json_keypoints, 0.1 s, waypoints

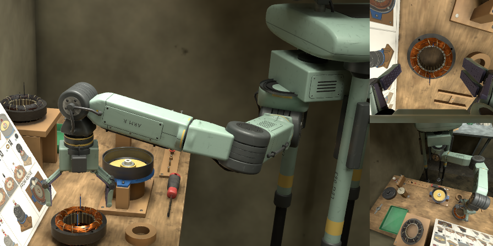R 776 104 82, 0 0 -100, -99 16 0, 119. Base. Camera 994 1333 768, -33 -87 -36, -94 33 6
{"arm": {"points": [776.0, 103.6, 202.4, 844.5, 92.4, 82.3, 707.2, 114.7, 82.5]}, "base": [0.0, 0.0, 0.000]}

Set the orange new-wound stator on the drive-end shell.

{"arm": {"points": [775.4, 102.6, 174.0, 844.5, 92.0, 54.2, 707.2, 114.5, 53.8]}, "base": [-0.2, 0.4, 0.000]}
